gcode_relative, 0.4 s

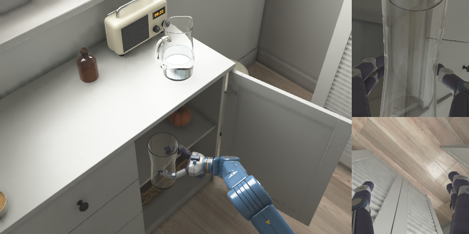R 661 -225 602, 0 0 -100, 0 100 0, 126, tips 0 -75 146, 12 74 147, -12 74 147. L 581 667 602, 24 96 -18, -97 24 0, 82, tips 0 50 145, 12 -48 146, -12 -49 146. Camera -360 626 1879, 67 0 -74, 0 -100 0

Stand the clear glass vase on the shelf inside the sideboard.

T2 G91 G1 X80.3 Y46.2 Z-9.1 A0.1 B0.1 C-8.9 S66.9
